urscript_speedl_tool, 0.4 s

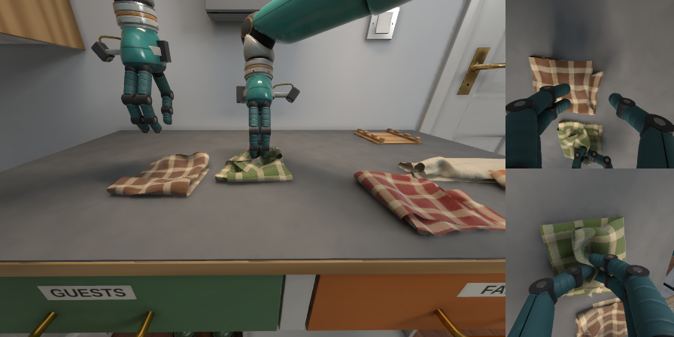R 13 129 365, 0 94 -34, 2 -34 -94, 0, tips 0 -5 142, 12 7 144, -12 8 145. L -188 65 369, 0 100 1, 3 -1 100, 52, tips 0 35 146, 12 -34 147, -12 -34 146. Base. Head 0 25. Camera 343, 0 42 91, 100 0 0

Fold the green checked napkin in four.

speedl(in_tool([0.003, -0.025, 0.017, 0.35, 0.01, 0.00]), a=5) # right
rq_move(255) # right
set_thumb([0.000, 0.000, 0.000]) # right
set_index([0.000, 0.000, 0.000]) # right
set_middle([0.000, 0.000, 0.000]) # right
speedl(in_tool([0.000, 0.000, 0.000, 0.00, 0.00, 0.00]), a=5) # left
rq_move(150) # left
set_thumb([0.000, 0.000, 0.000]) # left
set_index([0.000, 0.000, 0.000]) # left
set_middle([0.000, 0.000, 0.000]) # left
set_base([0.000, 0.000, 0.000])
set_head([0.00, 0.00])
